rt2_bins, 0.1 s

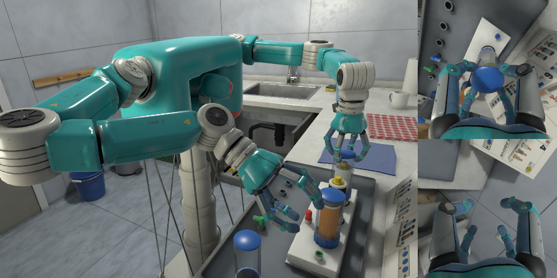R 506 -326 260, 82 2 -57, 54 -33 77, 62, tips 0 -38 123, 38 0 123, 0 38 123, -38 0 123. L 511 36 197, 1 1 -100, 22 97 1, 50, tips 0 31 123, 32 0 123, 0 -32 123, -32 0 123. Base. Camera 603 -714 566, -54 74 -40, 82 56 -7

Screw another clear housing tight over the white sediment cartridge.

0 128 128 128 128 128 128 130 128 128 128 128 128 128 128 128 128 128 128 128 128 128 126 128 128 128 183 128 128 128 128 128 128 128 128 128 128 128 128 128 128 128
